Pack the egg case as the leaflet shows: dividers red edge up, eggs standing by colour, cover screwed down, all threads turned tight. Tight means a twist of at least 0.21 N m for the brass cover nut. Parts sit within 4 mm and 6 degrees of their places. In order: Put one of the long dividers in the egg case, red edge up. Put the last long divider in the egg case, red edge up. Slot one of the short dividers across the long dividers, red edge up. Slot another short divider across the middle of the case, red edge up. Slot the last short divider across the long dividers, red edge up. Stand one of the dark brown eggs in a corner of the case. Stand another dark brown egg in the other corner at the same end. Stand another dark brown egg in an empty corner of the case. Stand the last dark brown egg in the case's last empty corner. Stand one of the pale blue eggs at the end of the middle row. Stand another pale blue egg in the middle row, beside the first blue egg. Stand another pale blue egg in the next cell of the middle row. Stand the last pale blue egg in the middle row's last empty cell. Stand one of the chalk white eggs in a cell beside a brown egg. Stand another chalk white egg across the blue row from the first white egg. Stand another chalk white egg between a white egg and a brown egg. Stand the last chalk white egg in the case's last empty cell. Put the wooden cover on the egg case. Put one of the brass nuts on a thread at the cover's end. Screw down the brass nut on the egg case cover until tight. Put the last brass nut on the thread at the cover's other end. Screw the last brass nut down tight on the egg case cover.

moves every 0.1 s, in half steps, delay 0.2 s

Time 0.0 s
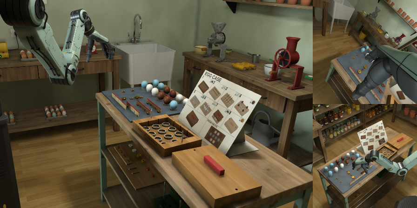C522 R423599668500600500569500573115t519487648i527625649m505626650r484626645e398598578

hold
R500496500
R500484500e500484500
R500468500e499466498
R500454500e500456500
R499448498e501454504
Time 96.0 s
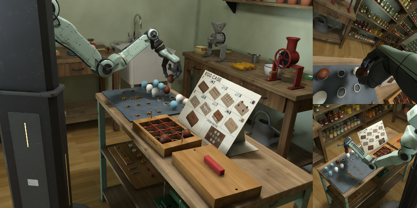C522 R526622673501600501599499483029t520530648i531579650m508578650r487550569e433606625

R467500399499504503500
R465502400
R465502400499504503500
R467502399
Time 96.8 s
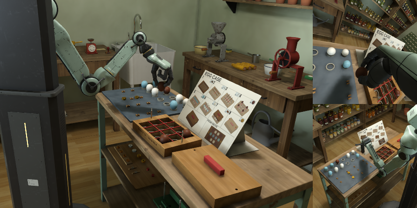C522 R511622629501600501598499478029t520530648i531579650m508578650r487552568e418621602

R465502400498504501500
R467500399
R467500399498504501500
R467508401499504503500
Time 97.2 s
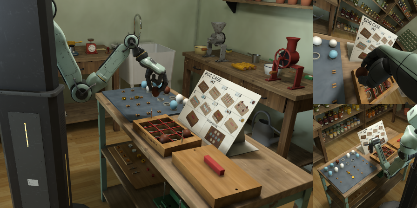C522 R503622606501600501597499476029t520530648i531579650m508578650r487552568e411625593

R468518405499504503500
R473542420498504501500
R477566438
R486574462
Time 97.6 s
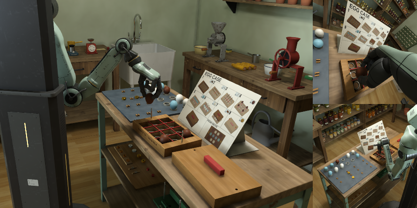C522 R496625585500600501596500473029t520530648i531579650m508578650r487552568e401627586

R495568485
R499554498
R501538502
R501518502
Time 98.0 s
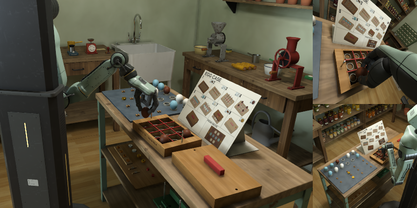C522 R493640578500600500596500473029t520530648i531579650m508578650r487552568e390629585

R498506501
hold
hold
R502514499
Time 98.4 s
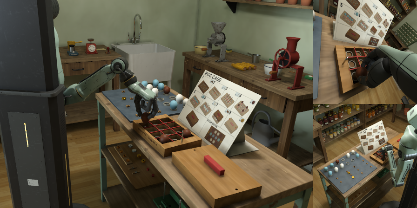C522 R493644578500600500596500473029t520530648i531579650m508578650r487552568e388629585

R503532497
R501536497
R500530500t501510498i499495499m500494498
R500520500t500503499i500498499m500498499
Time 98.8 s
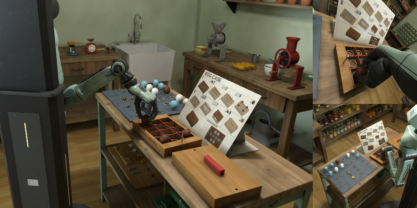C522 R494649578500600500596500473029t520530648i531579650m508578650r487552568e386629586

R500512500t500499500i500501500m500501500
hold
Ri500501500m500501500
Rt500499500i500501500m500501500
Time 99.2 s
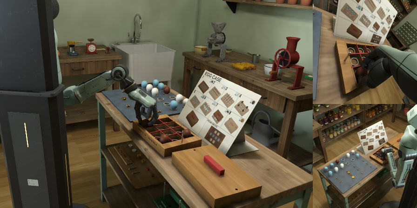C522 R494653578500600500596500473032t519529648i531580650m508579650r487552568e385629586

Rt500497500i500503500m500503500
Rt500493500i500507500m500509500r500498503
Rt500495500i500507500r500499506
R498482501t500498500r500499506
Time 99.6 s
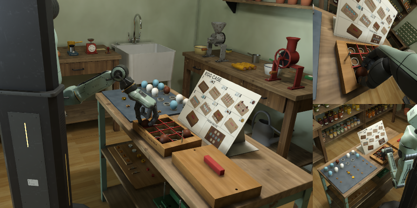C522 R494653578500600500596500473036t519527649i531582650m508581650r487552568e384629586

R501458502r500499507
R511450528r500498505
R520454559r500498505
R528472583
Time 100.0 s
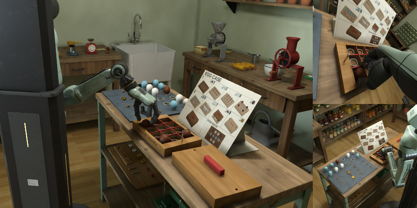C522 R494647579501600500596499473046t519523649i531588650m508589650r487550576e388629586

R532490597
R532500601500498500500
R533500601
R533498599
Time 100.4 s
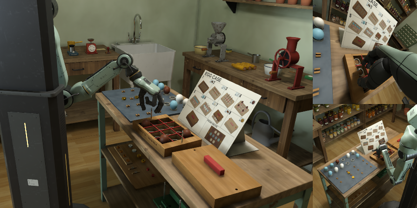C522 R500642598500600499596500473046t519523649i531588650m508589650r487548580e398628590

R533498599
R533500601502498499500
R533500601
R531500599
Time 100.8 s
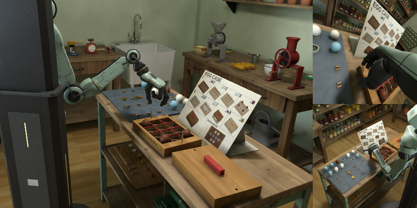C522 R508642620500600499596500473046t519523649i531588650m508589650r487548580e408625598

R531498599502498499500
R530498602
R530500602
R527500600
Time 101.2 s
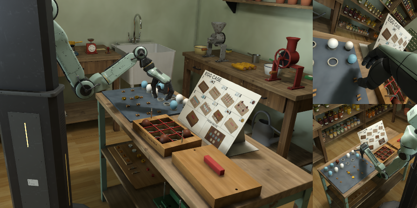C522 R516642645500600499597500475046t519524649i531588650m508589650r487548580e418619609

R525498601502498499500
R523498602
R521498602
R518500603
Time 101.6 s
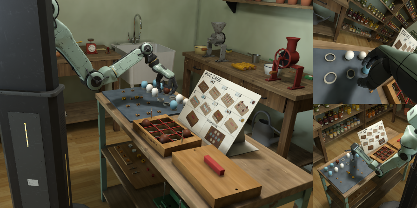C522 R522642668499600500597500475046t519524649i531588650m508589650r487548580e427611622

R513500603
R505498603
R498498601501498497500
R494500590
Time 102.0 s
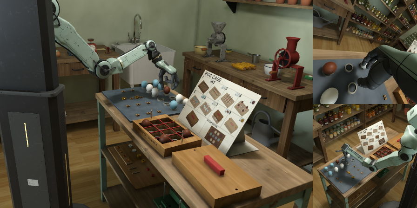C522 R525642688500600499597500475046t519524649i531588650m508589650r487548580e433599636

R494502575
R497510551
R498520528
R500516508
